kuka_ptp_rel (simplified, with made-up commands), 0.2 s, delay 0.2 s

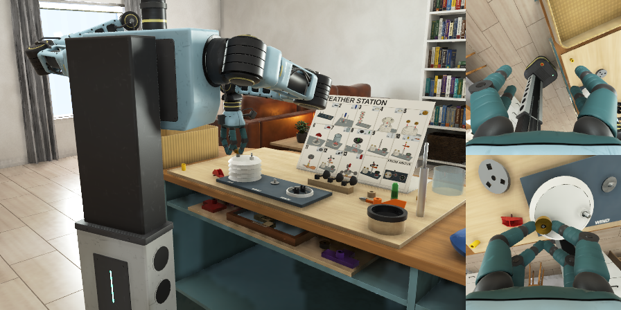R joints 70 24 -82 105 -108 94 21, 401 -25 980, 0 0 -100, -52 -85 0, 18, tips 18 -17 130, 19 18 130, -19 5 130, -19 -4 131. L joints 98 83 -73 119 -77 111 -5, 369 356 1187, 0 0 -100, 73 -68 0, 94, tips 19 55 131, 19 -55 131, -19 -55 131, -19 55 131. Torso joints 788. Base. Camera -804 -668 1292, 86 46 -23, 47 -88 -2

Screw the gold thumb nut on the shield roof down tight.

R: PTP_REL {A1 -0.83, A2 -0.71, A3 1.10, A4 -1.12, A5 -0.85, A6 0.76, A7 11.92}
R: GRIP(3.3)
L: GRIP(94.7)
